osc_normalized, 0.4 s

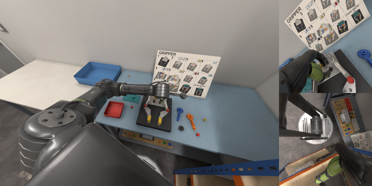R 1 -252 755, -43 -49 -76, 48 59 -65, 96, tips 15 -12 123, 21 106 124, 4 106 125, -13 107 122, -28 104 102. L 475 129 925, 1 -1 -100, -95 -32 -1, 22, tips 15 -29 125, 24 -65 125, 6 -66 125, -10 -40 66, -21 -39 59. Base. Head 33 49. Camera 85 43 1425, 55 36 -76, 55 -84 0

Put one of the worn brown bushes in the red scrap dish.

[0.000, 0.000, 0.000, 0.000, 0.000, 0.000, -1.00, 0.000, 0.000, 0.000, 0.000, 0.000, 0.000, 0.000, 0.000, 0.000, 0.000, 0.000, 0.000, 0.000, 0.000, 0.000, -0.004, -0.006, -0.124, 0.000, 0.000, 0.014, 0.55, 0.000, 0.000, 0.000, 0.000, 0.000, 0.000, 0.000, 0.000, 0.000, 0.000, 0.000, 0.000, 0.000, 0.000, 0.000, 0.000, 0.000, 0.000, 0.000, 0.000]
